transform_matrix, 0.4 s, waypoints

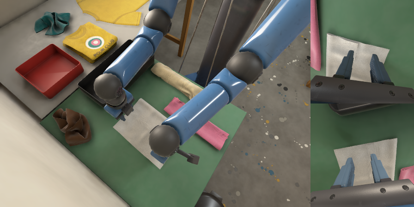R 592 -108 863, -13 0 -99, -99 1 13, 39. L 611 104 859, -17 0 -99, 99 -1 -17, 39. Base. Camera 763 158 1503, -38 -28 -88, -60 80 1
right matrix: -0.011 -0.991 -0.132 0.592 -1.000 0.011 0.004 -0.108 -0.002 0.132 -0.991 0.863; gripper: 0.039
left matrix: 0.007 0.986 -0.169 0.611 1.000 -0.008 -0.002 0.104 -0.004 -0.169 -0.986 0.859; gripper: 0.039
base: 0.000 0.000 0.000

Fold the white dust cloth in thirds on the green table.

right matrix: -0.032 -0.998 -0.054 0.629 -0.999 0.032 0.005 -0.113 -0.003 0.054 -0.999 0.860
left matrix: 0.019 0.998 -0.061 0.644 1.000 -0.019 0.002 0.102 0.001 -0.061 -0.998 0.858
